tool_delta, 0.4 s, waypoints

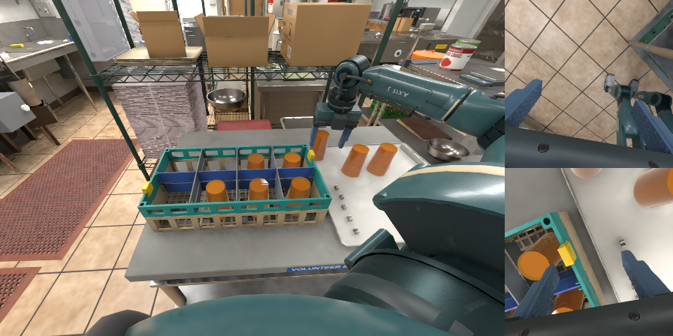R 230 340 496, 0 100 7, 99 1 -10, 78. L -551 261 -31, 0 100 0, 84 0 55, 110. Base. Head -33 42. Camera 517, 0 67 74, 100 0 0

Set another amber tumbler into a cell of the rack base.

R571643517499493500500 L500500500
